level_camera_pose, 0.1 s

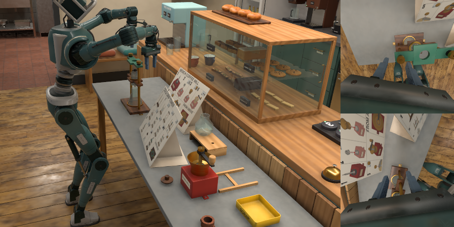R -95 645 2072, 0 100 0, -71 -1 -71, 47. L -229 588 2343, 0 100 0, 5 0 -100, 47. Base. Camera 982, 1 42 91, 100 -3 0
R476661768500600500429499429047 L443647836500600500505500400047 B500500500

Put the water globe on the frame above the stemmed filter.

R476662768 L445645840500600500519500402047
